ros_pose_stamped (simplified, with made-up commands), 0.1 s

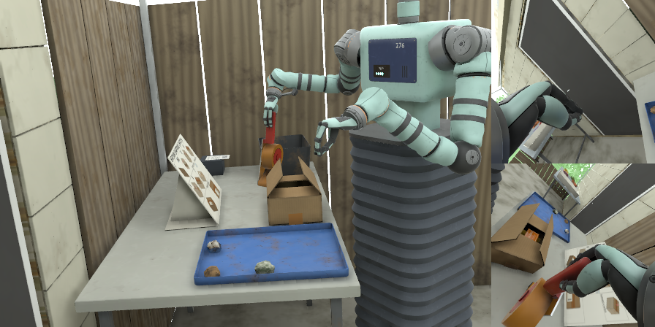R 135 -569 289, 9 1 -100, 87 49 8, 16, tips 14 23 105, 19 52 105, 4 52 105. L 481 125 351, 52 -9 -85, -85 -4 -52, 0, tips 10 -35 102, 18 -40 105, 4 -42 105. Base. Camera 1298 1084 660, -51 -82 -25, -84 54 -8
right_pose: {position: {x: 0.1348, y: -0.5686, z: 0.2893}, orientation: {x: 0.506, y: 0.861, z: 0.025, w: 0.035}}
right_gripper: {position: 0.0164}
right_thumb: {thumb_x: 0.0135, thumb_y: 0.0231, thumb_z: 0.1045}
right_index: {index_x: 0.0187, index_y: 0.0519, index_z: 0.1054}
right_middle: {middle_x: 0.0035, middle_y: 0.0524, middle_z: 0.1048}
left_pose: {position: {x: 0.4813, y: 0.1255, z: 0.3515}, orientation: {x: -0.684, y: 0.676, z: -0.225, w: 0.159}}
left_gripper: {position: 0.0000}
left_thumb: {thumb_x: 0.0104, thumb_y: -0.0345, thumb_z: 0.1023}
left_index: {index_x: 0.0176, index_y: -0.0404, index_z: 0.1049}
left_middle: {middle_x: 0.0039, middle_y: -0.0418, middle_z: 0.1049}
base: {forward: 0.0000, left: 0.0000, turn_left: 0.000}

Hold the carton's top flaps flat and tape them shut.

right_pose: {position: {x: 0.1610, y: -0.5548, z: 0.2902}, orientation: {x: 0.495, y: 0.868, z: 0.025, w: 0.034}}
right_gripper: {position: 0.0020}
right_thumb: {thumb_x: 0.0167, thumb_y: 0.0482, thumb_z: 0.0953}
right_index: {index_x: 0.0170, index_y: 0.0357, index_z: 0.0992}
right_middle: {middle_x: 0.0034, middle_y: 0.0461, middle_z: 0.1019}
left_pose: {position: {x: 0.4812, y: 0.1257, z: 0.3517}, orientation: {x: -0.684, y: 0.676, z: -0.225, w: 0.159}}
left_thumb: {thumb_x: 0.0104, thumb_y: -0.0349, thumb_z: 0.1019}
left_index: {index_x: 0.0183, index_y: -0.0387, index_z: 0.1051}
left_middle: {middle_x: 0.0031, middle_y: -0.0402, middle_z: 0.1045}
base: {forward: -0.0082, left: -0.0074, turn_left: -0.026}
